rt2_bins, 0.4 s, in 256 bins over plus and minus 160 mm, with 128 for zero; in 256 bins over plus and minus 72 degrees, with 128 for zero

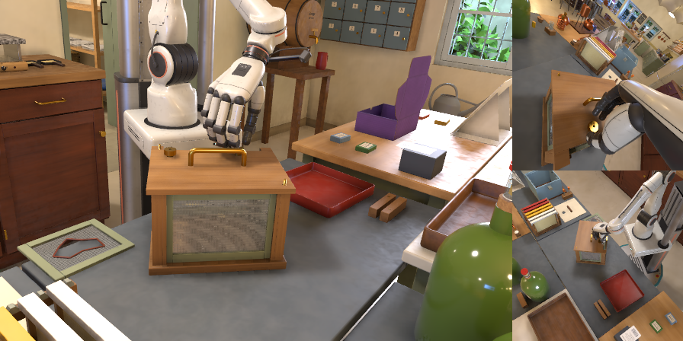R 431 39 958, -2 0 -100, 52 -86 -1, 40, tips 21 36 177, 30 97 178, 6 97 178, -18 98 173, -39 100 155. Base. Camera 1278 -424 1282, -79 48 -38, 49 87 8

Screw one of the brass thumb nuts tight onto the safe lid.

0 128 128 119 128 128 128 180 128 128 128 128 128 128 128 128 128 128 128 128 128 128 128 128 128 128
